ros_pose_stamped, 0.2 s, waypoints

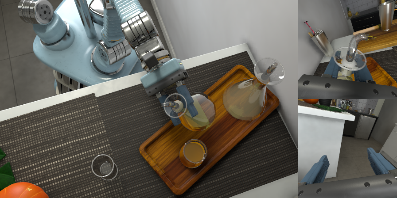R 317 -255 931, 88 43 -19, 47 -81 37, 94. L 345 614 1151, 55 81 -21, 65 -58 -49, 34. Camera 554 634 1788, -30 -16 -94, -47 88 0
right_pose: {position: {x: 0.3165, y: -0.2546, z: 0.9310}, orientation: {x: -0.706, y: -0.311, z: -0.636, w: 0.021}}
right_gripper: {position: 0.0940}
left_pose: {position: {x: 0.3453, y: 0.6136, z: 1.1509}, orientation: {x: -0.759, y: -0.170, z: -0.460, w: 0.428}}
left_gripper: {position: 0.0343}

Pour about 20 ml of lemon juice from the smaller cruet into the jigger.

right_pose: {position: {x: 0.3159, y: -0.2552, z: 0.9307}, orientation: {x: -0.705, y: -0.312, z: -0.636, w: 0.022}}
left_pose: {position: {x: 0.3872, y: 0.5863, z: 1.1370}, orientation: {x: -0.755, y: -0.134, z: -0.355, w: 0.534}}
left_gripper: {position: 0.0244}
